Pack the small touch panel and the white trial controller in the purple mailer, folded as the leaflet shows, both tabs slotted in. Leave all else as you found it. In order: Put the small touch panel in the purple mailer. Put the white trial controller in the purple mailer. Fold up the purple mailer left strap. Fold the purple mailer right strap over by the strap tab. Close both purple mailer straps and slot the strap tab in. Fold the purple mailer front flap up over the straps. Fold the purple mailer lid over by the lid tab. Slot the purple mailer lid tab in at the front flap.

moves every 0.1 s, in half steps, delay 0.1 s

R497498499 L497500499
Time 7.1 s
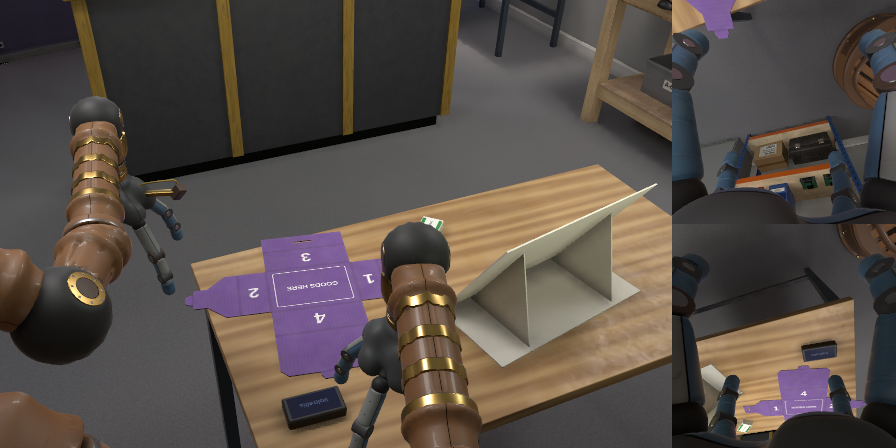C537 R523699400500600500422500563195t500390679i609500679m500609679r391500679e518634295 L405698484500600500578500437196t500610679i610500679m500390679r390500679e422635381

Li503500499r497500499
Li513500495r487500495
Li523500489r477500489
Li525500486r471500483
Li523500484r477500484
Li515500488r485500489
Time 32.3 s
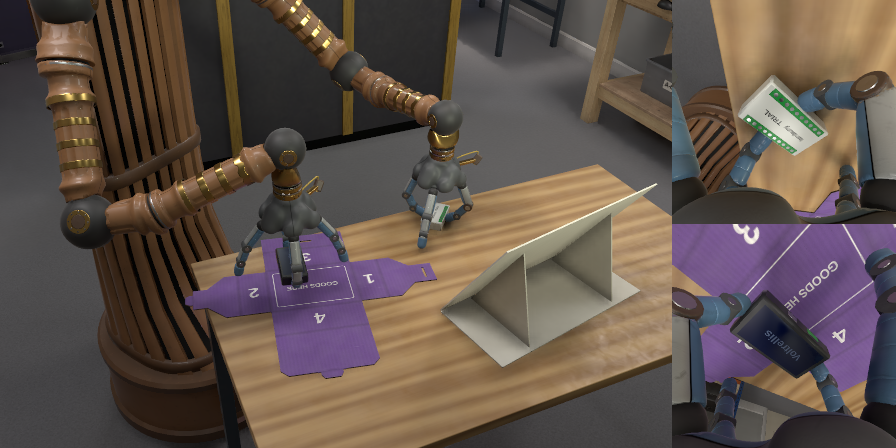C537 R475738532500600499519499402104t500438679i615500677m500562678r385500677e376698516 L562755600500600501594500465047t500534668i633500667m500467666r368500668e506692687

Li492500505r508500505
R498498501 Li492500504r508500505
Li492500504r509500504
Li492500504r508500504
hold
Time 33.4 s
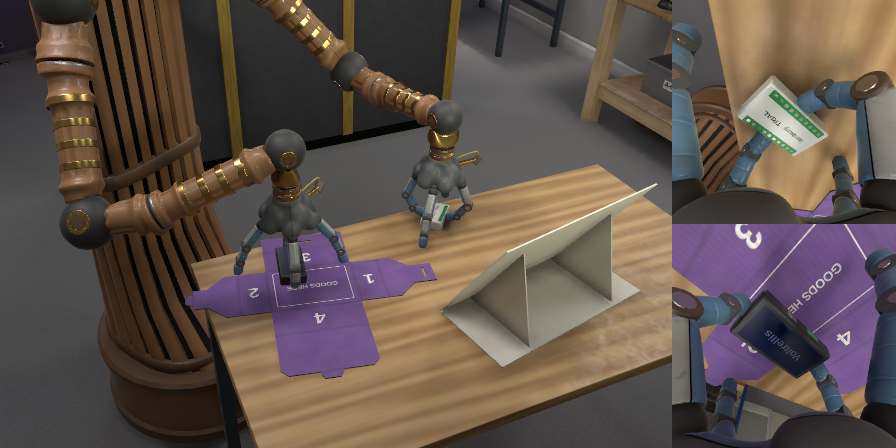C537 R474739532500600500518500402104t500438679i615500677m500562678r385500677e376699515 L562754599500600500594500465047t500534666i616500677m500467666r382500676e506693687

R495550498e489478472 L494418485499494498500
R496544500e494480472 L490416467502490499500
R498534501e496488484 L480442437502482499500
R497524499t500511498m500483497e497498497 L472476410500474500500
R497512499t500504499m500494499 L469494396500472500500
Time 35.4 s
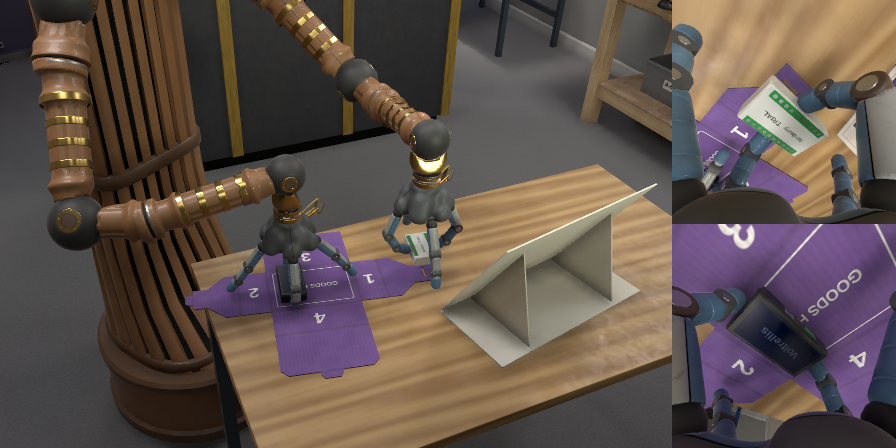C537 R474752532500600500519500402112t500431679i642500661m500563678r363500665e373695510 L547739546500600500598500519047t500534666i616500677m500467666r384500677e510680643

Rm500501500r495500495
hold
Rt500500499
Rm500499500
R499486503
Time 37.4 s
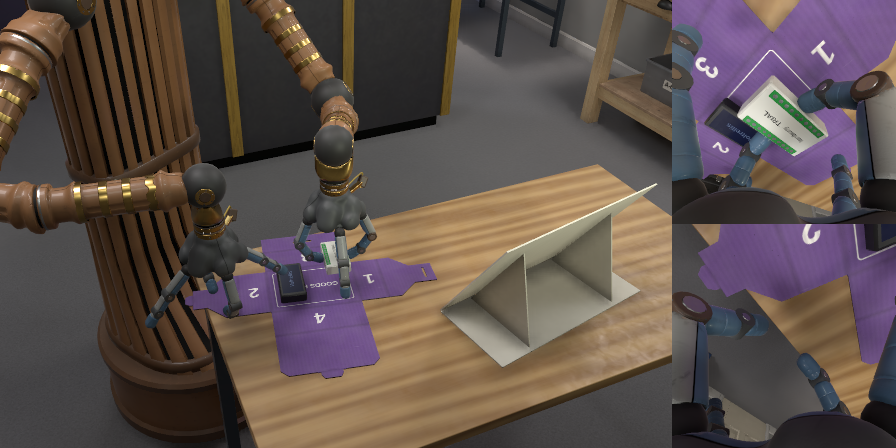C537 R440741502501600500555500416051t500465666i646500658m500536667r354500657e336665488 L498740536501600500598500519047t500534666i616500677m500467666r384500677e495692639

Rt500501499i500500499m500498498r499500500 L501540502
R499498503t500497500i504500497m500505499 L500538504
Rm500503500 L497534503
Rt500499499 L499524503
L501512502t500490494m500514493
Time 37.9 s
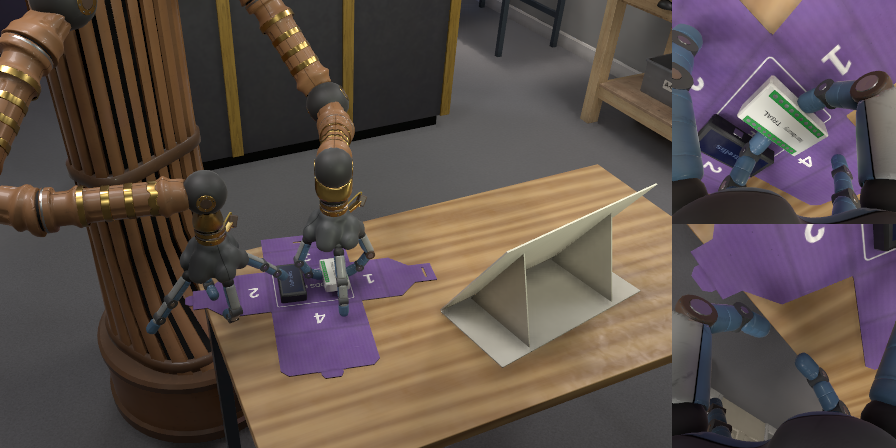C537 R440743502500600500555500416048t500466666i647500657m500533664r354500658e336665488 L498752536500600500598500519047t500534666i616500677m500467666r384500677e492694640

Lt500501500m500501500
Lt500501501m500500502
Lt500502503m500499503
Lt500501503m500499503
L499500503
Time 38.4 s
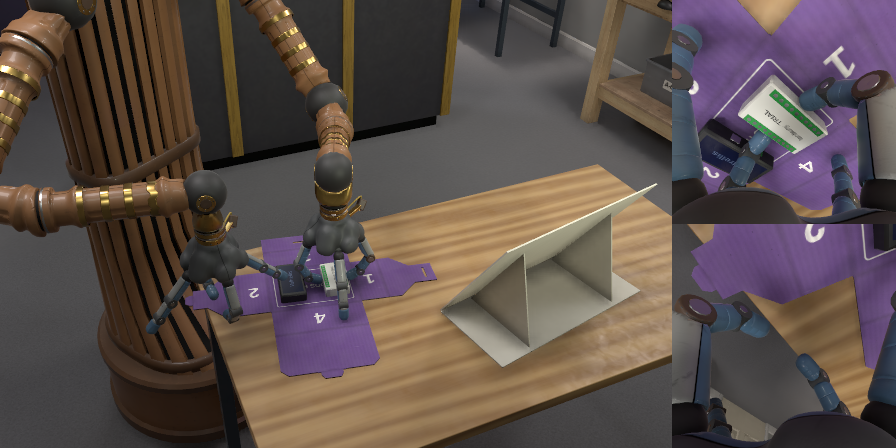C537 R440743502500600500554500416049t500466665i646500657m500534664r354500658e336665488 L498753536500600500598500519052t500536668i616500677m500465669r384500677e492695640

Lt500499500m500500501
Lt500499499
L499498503t500502502m500497505
L499496503t500502502m500496506
L499496503t500500501
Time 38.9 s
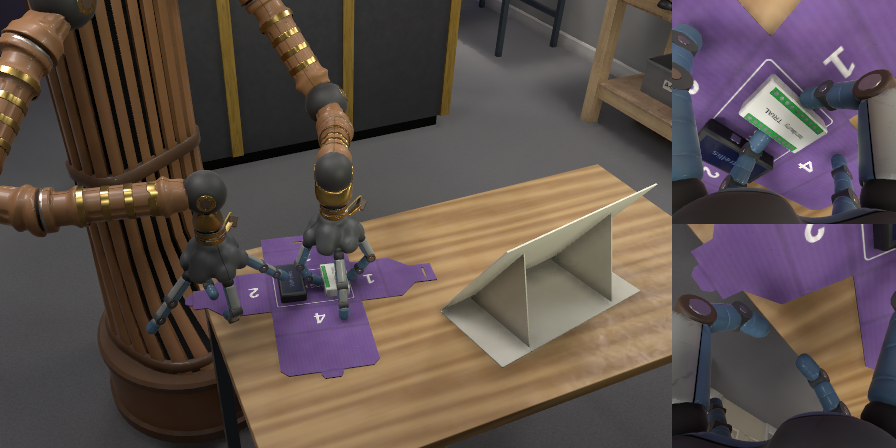C537 R440743502500600500554500416049t500466665i646500657m500534664r354500658e336666488 L498753536500600500598500519055t500538671i616500677m500464673r384500677e492695640

Lt500500501m500497503
Lt500500501
hold
Lt500501501
Lt500501501m500499500
hold
R501496504 Lm500499499
hold
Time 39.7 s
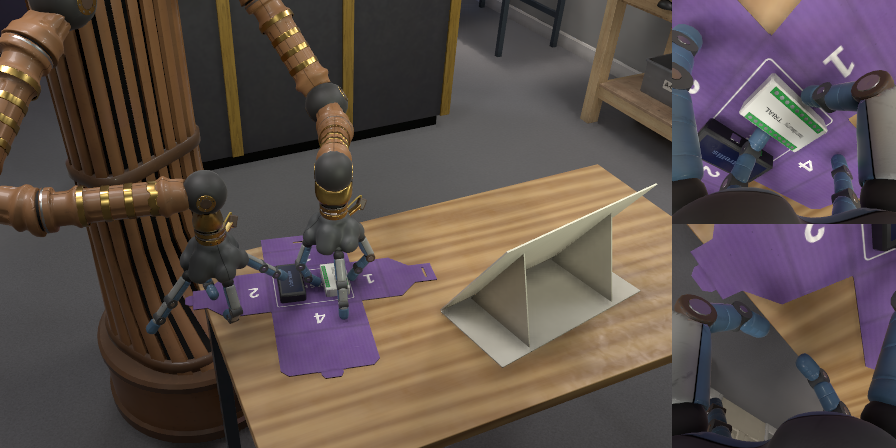C537 R440743502500600500554500416049t500466665i646500657m500534664r354500658e336665488 L498753536500600500598500519059t500539673i616500677m500461676r384500677e492695640

hold
hold
L499472503m500499499
L503444503500498500500t500505506i509500496m500494503r491500496
L517424504500488500500t500506506i517500491r481500489
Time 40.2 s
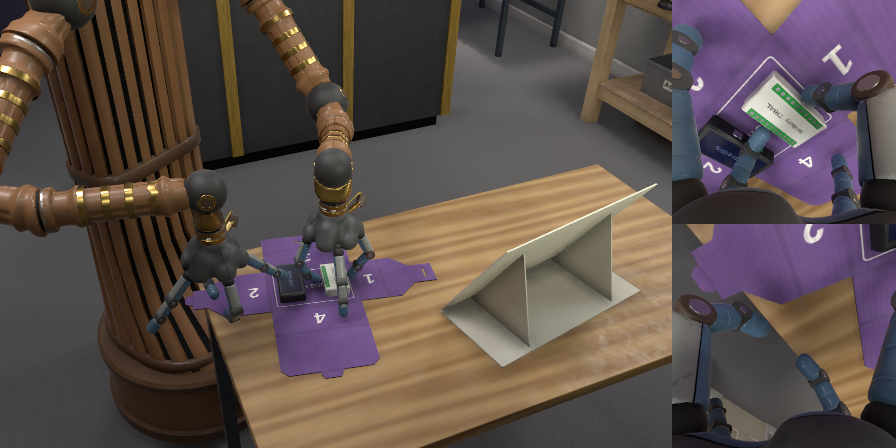C537 R440743502500600500554500416049t500466665i646500657m500534664r354500658e337666488 L498749536500600499598500519059t500540674i616500677m500461675r384500677e492694640

L531422510500476500500t500505504i520500488r480500488
L552448513500458500500i520500487m500498502r484500489
L568478517503444501500i514500489m500498501r487500491
L577496518503440501500i510500492r491500493
L577498518500438500500r494500495
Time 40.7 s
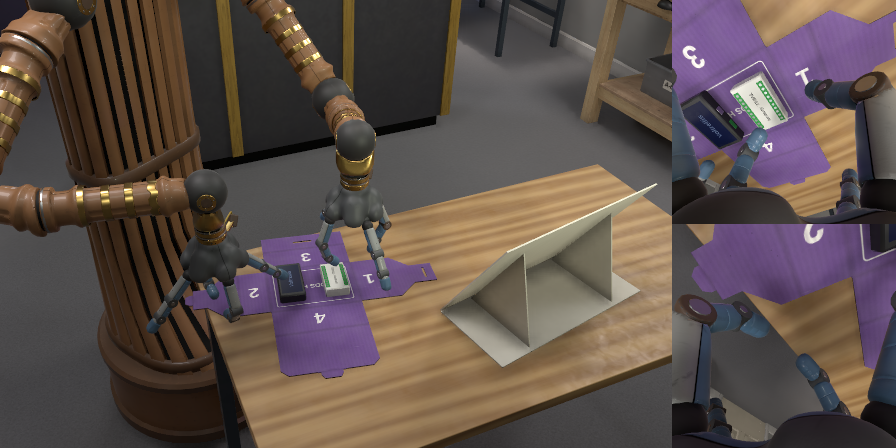C537 R440743502500600500554500416049t500466665i646500657m500534664r354500658e337666488 L511736539500600500585500552071t500545679i641500661m500455679r358500661e496691639

L575498519499438498500r498500498
L576498520501440497500i502500499r495500496
L578498520499440498500r495500496
L577498518499440498500
L575498519499440498500
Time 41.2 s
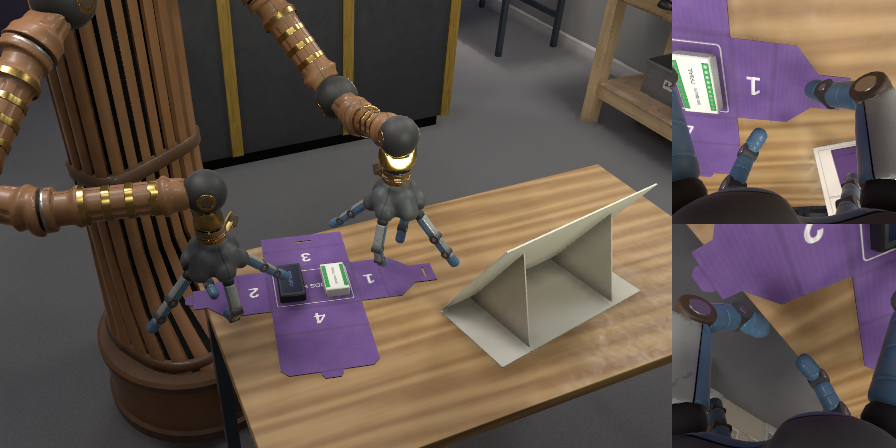C537 R440743502500600500554500416049t500466665i646500657m500534664r354500658e337665488 L532736543500600500542500591072t500546679i646500658m500454679r354500658e498690639

L575498519499438498500
L575498519499438498500i502500498e522476490
L570500516499444498500
L550518513499462498500
L527532509499480498500r498500498
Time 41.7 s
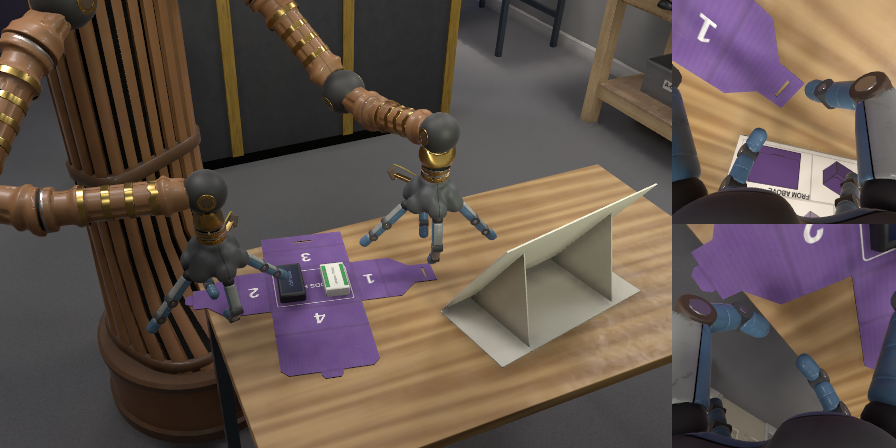C537 R440743502500600500554500416049t500466665i646500657m500534664r354500658e336665488 L552737547500600500487500599072t500546679i644500659m500454679r355500659e502685637

L508524505499492498500
L501506502499498498500
hold
hold
L496520501t500498497i502500498m500502497r498500498
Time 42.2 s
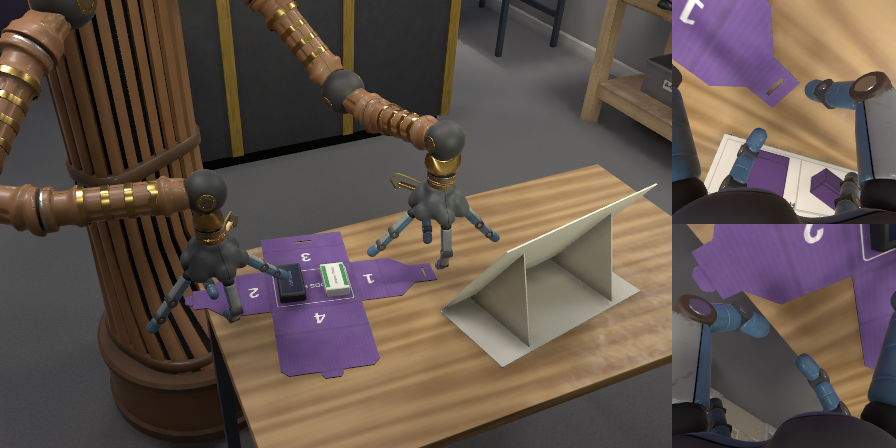C537 R440743502500600500554500416049t500466665i646500657m500534664r354500658e336665488 L554741547500600500481500598072t500546679i644500659m500454679r356500659e502685637

L494538500500502500500t500497499i501500499m500505499r499500499
L494544500t500498497i502500498m500502497r498500498
L496538501t500497499i502500498m500504499r498500498
L497534503t500494497i499500501m500509496r501500501
L499528503t500499500i503500497m500500499r497500497
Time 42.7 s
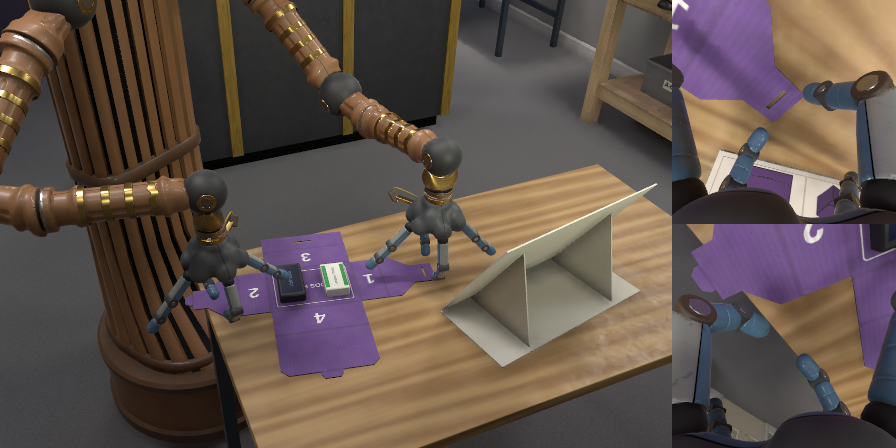C537 R440743502500600500554500416049t500466665i646500657m500534664r354500658e336665488 L553751547500600501482499598064t500542676i643500660m500459676r357500660e500686637

L499520503t500498499i501500499m500504498r499500499
L499510503t500500495i504500496m500498495r496500496
L499508503m500500494
L499508503t500500499i504500496m500497501r496500496
Lt500496498i502500498m500505497r498500498
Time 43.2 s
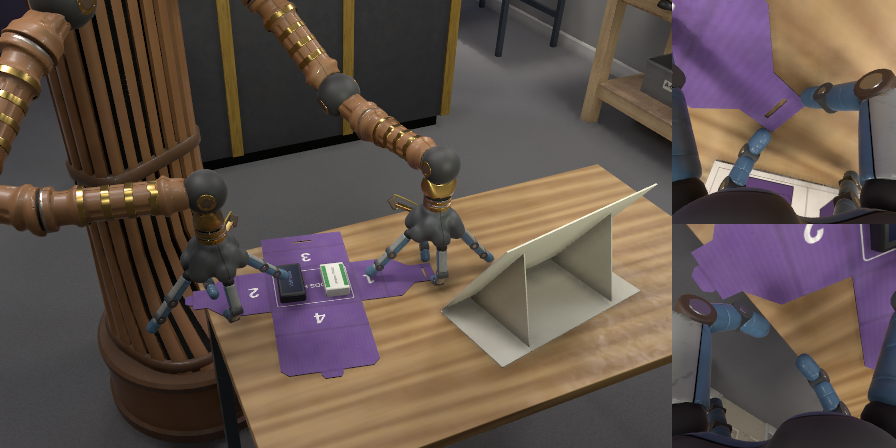C537 R440743502500600500554500416049t500466665i646500657m500534664r354500658e336665488 L553755547500600501482499598057t500539670i642500661m500462670r358500661e499687636

Lt500494497i497500502m500509496r503500502
L499504503t500490495i495500504m500514492r505500504
Lt500493496i494500505r506500505
Li496500503m500509495r504500503
Lt500495497i496500502r503500502
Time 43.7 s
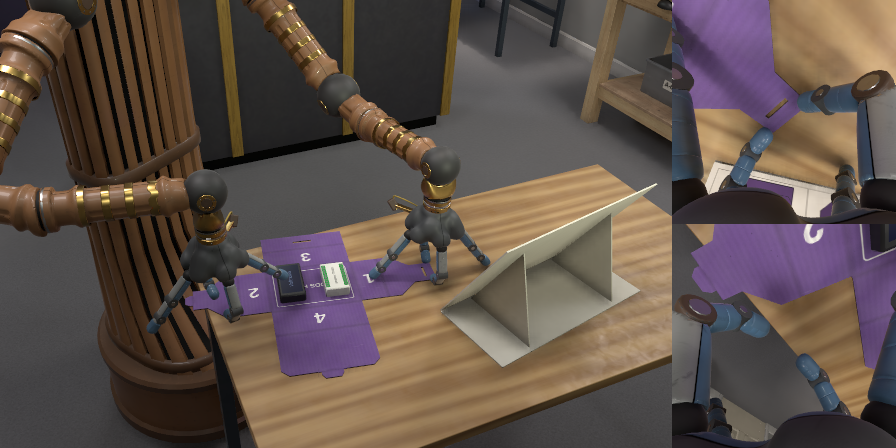C537 R440743502500600500554500416049t500466665i646500657m500534664r354500658e337665488 L553755547500600501482499598047t500533668i634500668m500467668r367500668e499687636

Lt500494496i496500503m500510494r503500502
Lt500493495i495500503m500510493r503500502
Li493500505r503500502
Li496500502r503500502
hold
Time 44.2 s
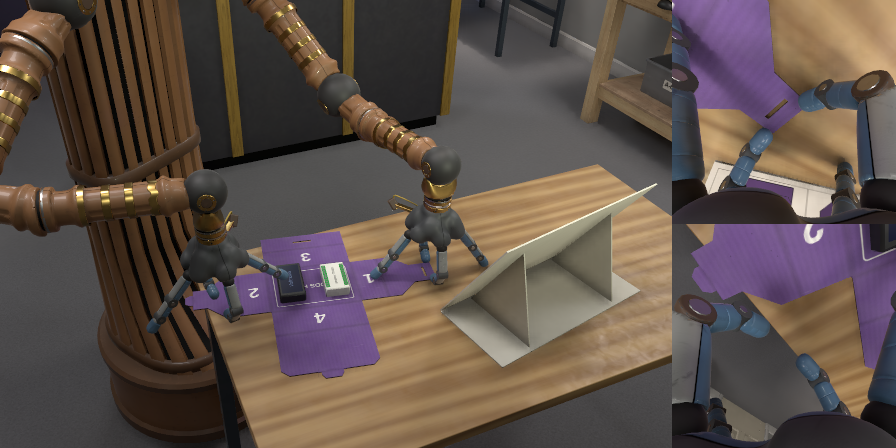C537 R440743502500600500554500416049t500466665i646500657m500534664r354500658e336665488 L553755547499600500482500598049t500535667i630500670m500466667r370500671e499687636

Lt500492495m500513492
R502498510 L502498510499498498500t500487492i501500499m500519488r500500499
R503498518501502502500 L506494521499494496500i503500498r499500499
R505498524501504502500 L509494535499490496500t500486491m500520486r499500499
R505498524 L512494543499488498500i504500497m500521486r503500502
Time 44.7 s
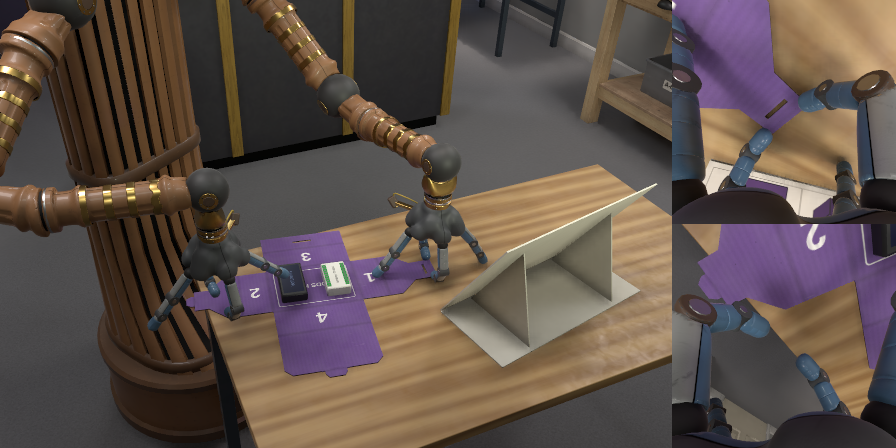C537 R440743504500600500554500416049t500466665i646500657m500534664r354500658e337666488 L554755549500600500479500598049t500534667i628500671m500466667r371500671e499688638

R504498518 L512496549499486498500m500522485r504500502
L511498551499484498500t500485490m500523484
L508500555500484500500
L509498557500482500500t500484490m499525483r503500502
L508500555500482500500t500483489i503500498r504500502
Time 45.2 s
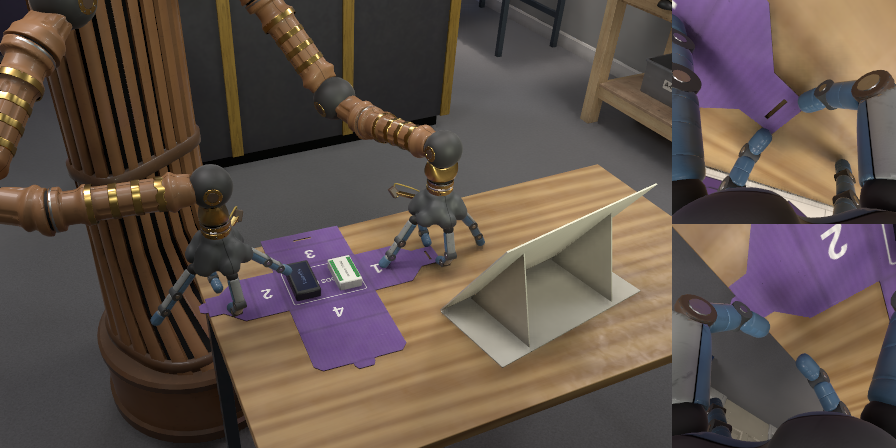C537 R441743507500600500553500415049t500466665i646500657m500534664r354500658e339667489 L557754563501600500465500594049t500534667i628500672m500466667r375500673e497694647

L505500554500484500500m499526482
L504500550500484500500m499527481r503500501
L504498544500486500500t500482488i502500499m499528481r503500501
L503498535500488500500t500481488m499529480r504500502
L502498529500490500500
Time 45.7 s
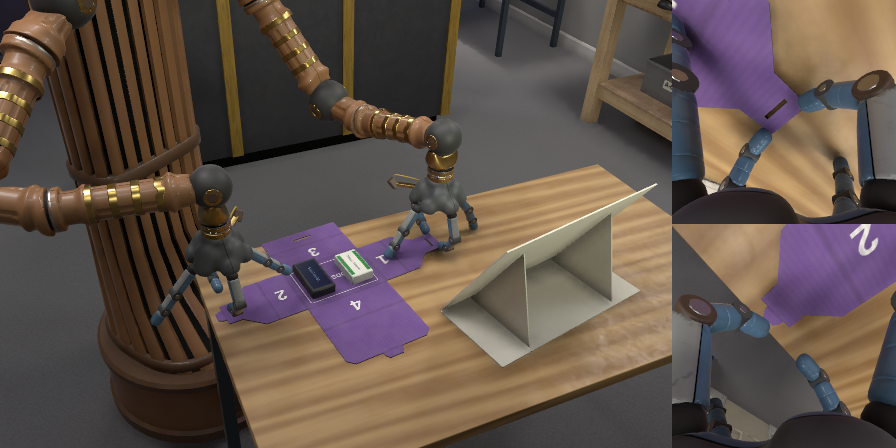C537 R441743507500600500553500415049t500466665i646500657m500534664r354500658e339667489 L559754575500600500452500587049t500534667i629500671m500466667r381500675e492699655

L501500519
L499500509t500481487i499500500r502500501
hold
Li498500501
R499500503t500502498m500499499 Li494500503
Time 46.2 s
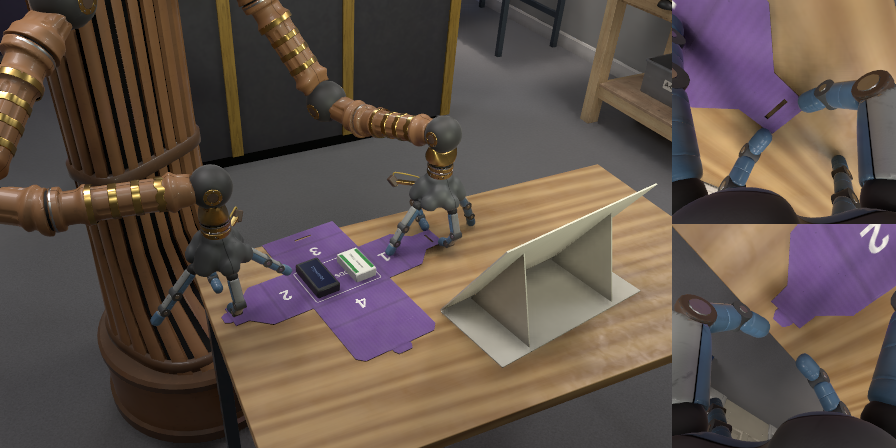C537 R441743507500600500553500415049t500466665i646500657m500534664r354500658e339667489 L559754578500600500449500586049t500534667i629500671m500466667r383499676e491701657

R498516505500502500500t500501499m500499500 Li493500504r502501501
R496538506t500503498i498500501m500496498r501500501
R496546506499502498500i499500500m500497499r500500499e500516511 Li493500504
R497544503499502498500t500501500r501500500e501514508
R499538503t500498500r500500499e503514507 Le508496503
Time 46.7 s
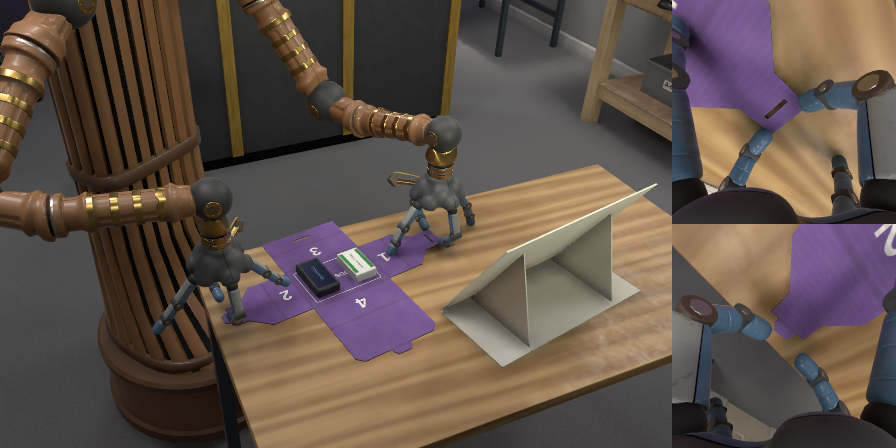C537 R441751507500600500552500414043t500469662i641500662m500531663r355500659e338670491 L559754578500600500449500586049t500534667i625500673m500466667r383500676e491701657

R499532503t500498501
R499518503t500502499i504500497m500495497r497500497
R499506503t500500501i506500495m500499500r495500495
Rt500500499
Rt500503498i501500499m500495498r496500496
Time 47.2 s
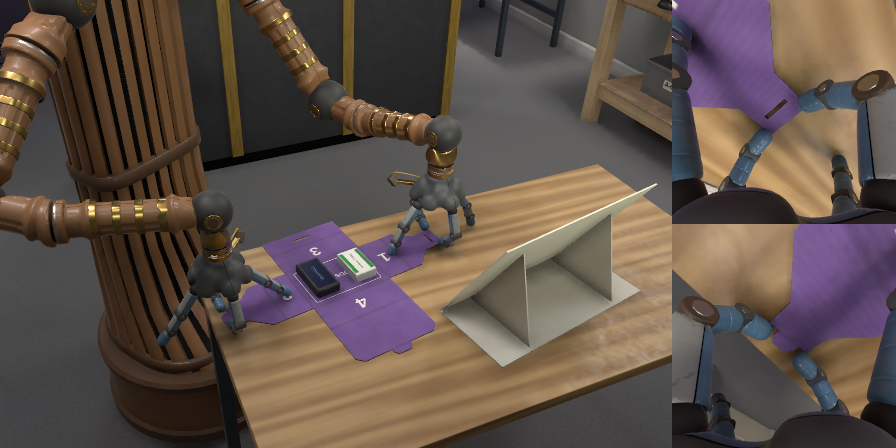C537 R440757507500600500551500414041t500468663i644500659m500529662r360500663e338672492 L559754578500600500449500586049t500534667i624500674m500466667r383500676e492701657

Rt500506497i494500505m500491496r501500500
Rt500502501i501500499m500497501r494500494
Rt500505502m500495503
Rt500509502m500493503
Rt500511500m500496501
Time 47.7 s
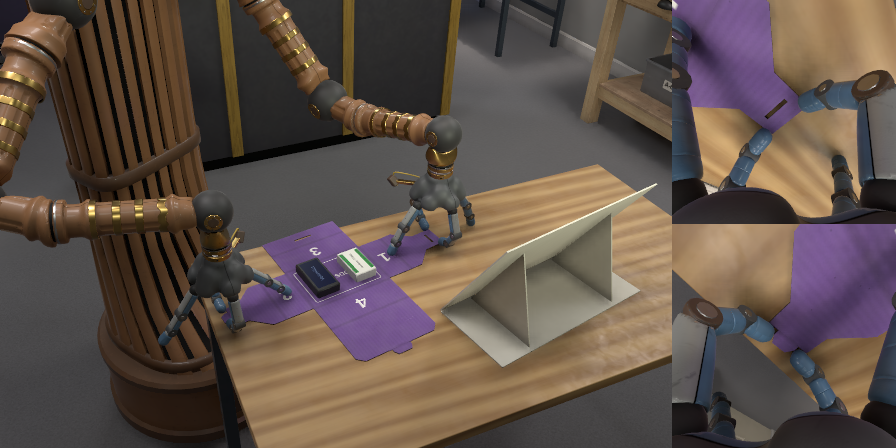C537 R440757507500600500551500414031t500473663i645500659m500523663r361500664e338672492 L559754578500600500449500586049t500534667i624500674m500466667r383500676e492701657

Rt500505500m500494500
Rt500502497i499500500m500495496r494500495
Rt500504495i496500504m500490493r498500498
Rt500508493i493500506m500486489r502500502
Ri492500506r508500506
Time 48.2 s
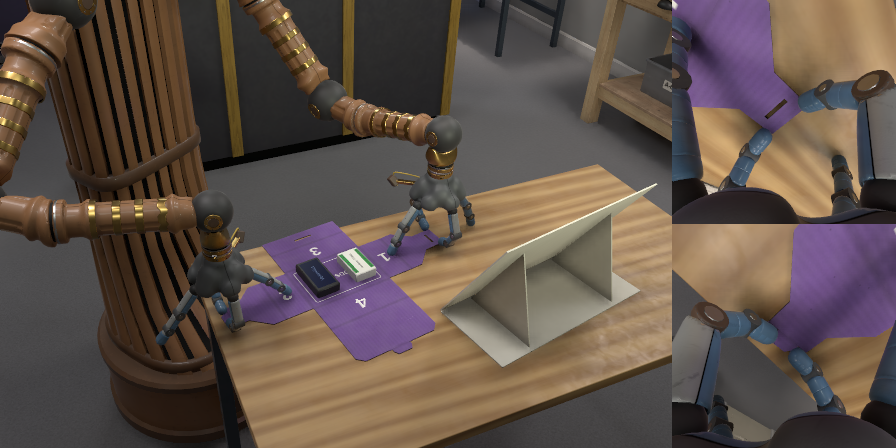C537 R441757507500600500551500414024t500477664i644500659m500521664r358500661e338672492 L559754578500600500449500586049t500534667i624500674m500466667r383500677e492701657

Ri492500506m500487491r508500506
Ri492500506r508500506
Ri492500506r508500505
Rr508500505
Ri492500506r508500505 L499498503t500482488i496500502m499528480
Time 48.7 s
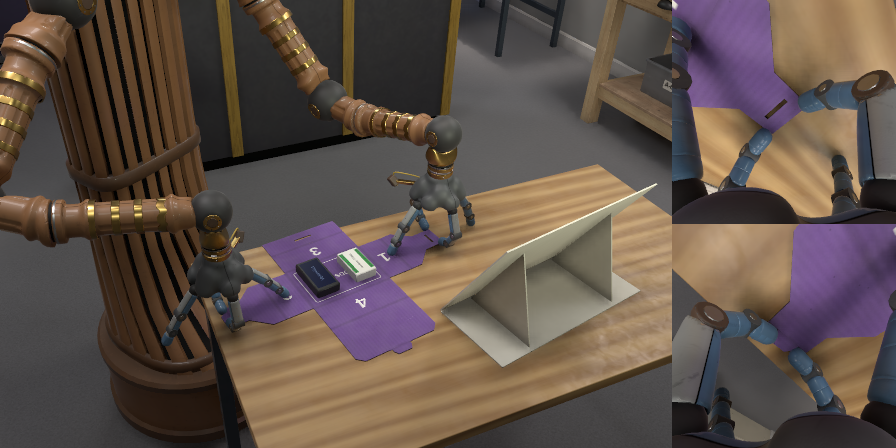C537 R441757507501600501551500414024t500477664i638500664m500521664r369500670e338672492 L559754578500600500449500586049t500534667i624500674m500466667r383500677e492701657

R499492503r508500505 L501480502t500485490m499524484
R500482504497500503500 L500456500t500488492m499520487
R500482504i492500505 L497440497501498497500t500489494i496500502m499518489
Ri492500505 L492434495502500495500t500490494m498516490
L482430492502500495500t500491495m498515491
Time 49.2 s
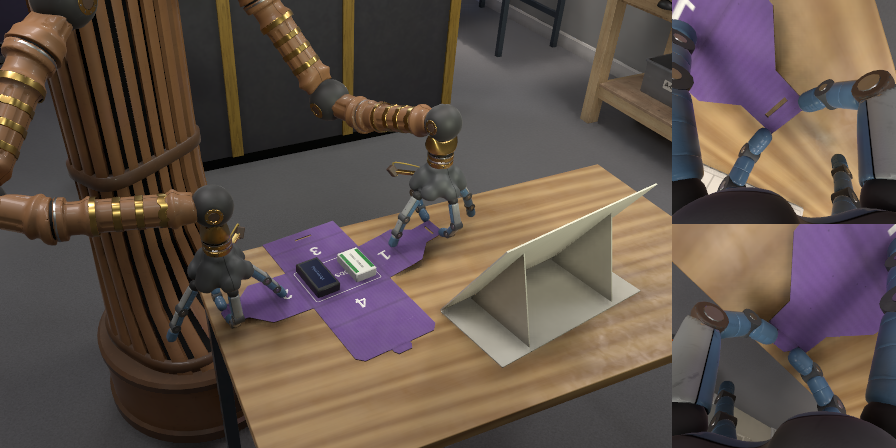C537 R441754508500600500551500414024t500477664i630500670m500521664r379500675e338672492 L558745578501600501448500586049t500535667i619500676m501466667r384500677e493700656

R498498501i493500504 L474426486503500492500i498500500m498514492
L472434483503500492500t500492495m498513492e529478498
L474448482504500494500i498500500e557462521
Ri495500503 L476458488504498494500m499512492e569454530
L472458487504500494500m499512493e569448525
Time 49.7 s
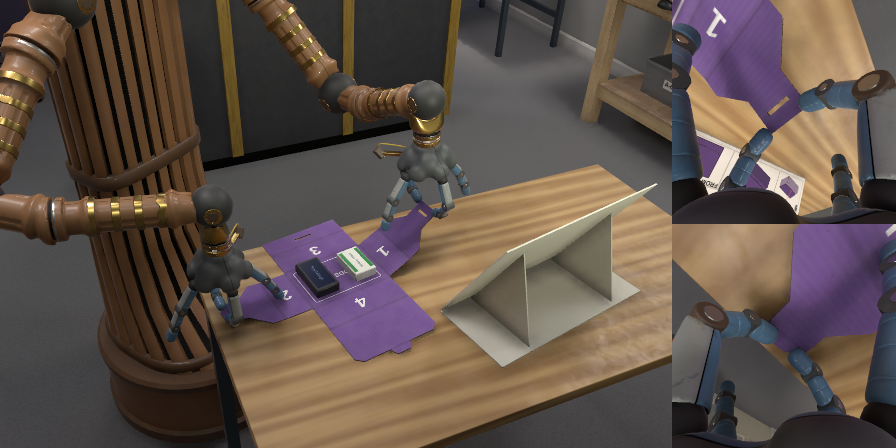C537 R440754507500600500551500414024t500477664i625500673m500521664r379500675e338671492 L552729573509600505449501586049t500535667i616500676m500466667r384500677e499695657

L459448477505500492500m499511493e577432516
L448444470508500488500e580416502
L440452467510500486500e573410485
L440460467511500485500e563410468
L443468468511500485500e550416456
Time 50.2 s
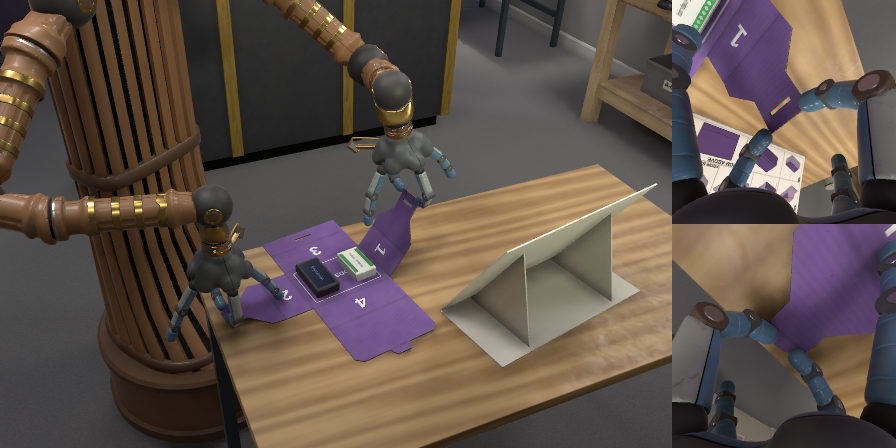C537 R440754507500600500551500414024t500477664i624500673m500521664r379500675e338671492 L540717566522597512449501586050t500535667i616500677m500466666r384500677e518677660

L446476471510500486500e537424450
L455484478508500486500e525434452
L474490488505500492500e521444466
L509500507498500505500e529450508
L543512529491500516500e539450552
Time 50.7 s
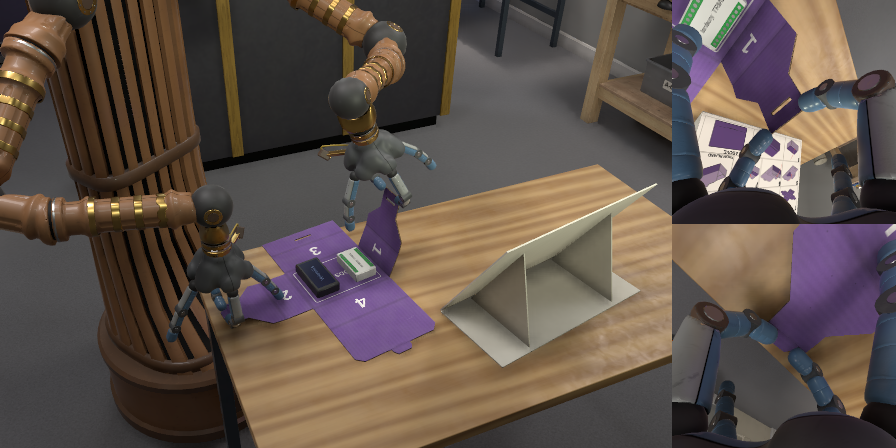C537 R440754507500600500552500414024t500477664i624500673m500521664r379500675e338672492 L529712560533592519449501586050t500535667i616500677m499466666r384500677e528658648

L568526545487500522500e542446578
L577538552486500525500e529470587
L575548551484498525500e509508586
L566556544484500525500e496530574
L551554534486500520500e490534553
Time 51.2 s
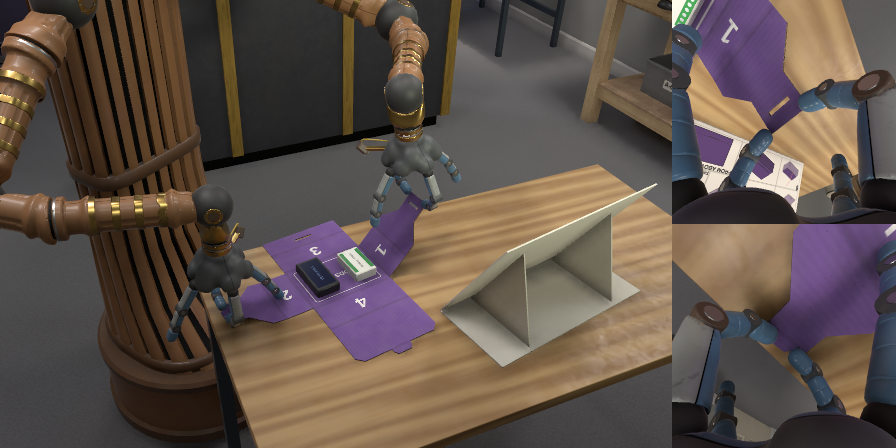C537 R441754507500600500551500414024t500477664i624500674m500521664r379500675e338671492 L547723571514599509448500586050t500535667i616500677m499466666r384500677e536650667

L537542524489500515500t500495497m500508496e490526536
L518522514t500499499m500502499
Lt500500501m500499501
Lt500501502m499498503
Lt500503504m499497504
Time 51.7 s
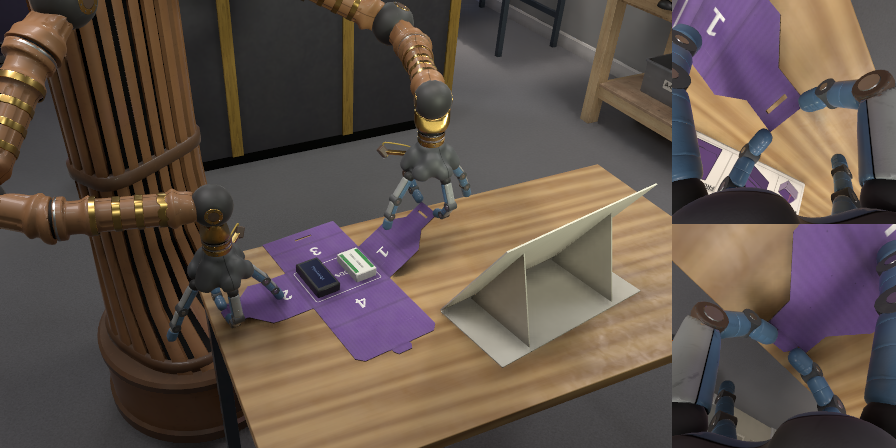C537 R441754508500600500551500414024t500477664i624500674m500521664r379500675e338671492 L553731575504600503448500586050t500535667i616500677m500466667r384500677e534655676

Lt500504505i509500496m500494507r491500496
Lt500505506i516500491m500494506r483500491
Li517500491m501495505r479500487
Li516500490r481500487
Lt500501500i513500491r487500490
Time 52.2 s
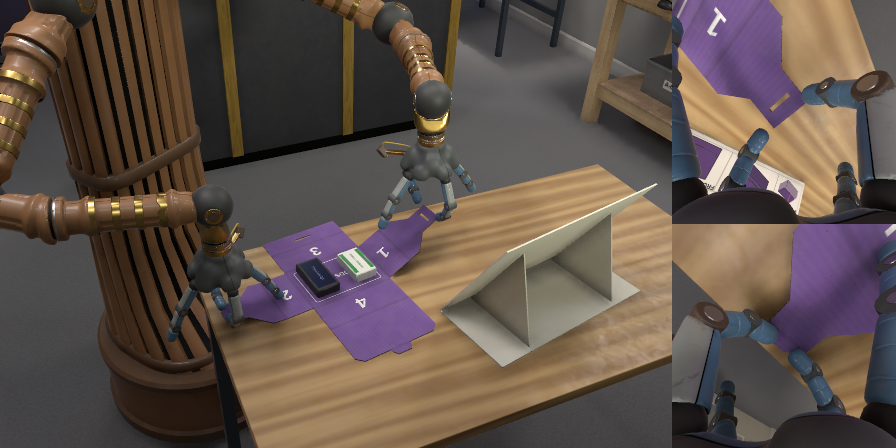C537 R441754508500600500551500414024t500477664i624500674m500521664r379500675e338672492 L553730575505600503449500586064t500541675i631500669m500458675r367500668e534655676

Lt500502501i512500491r491500492
Lr495500495
L498494501i505500496r496500497
L498480501
L499472503
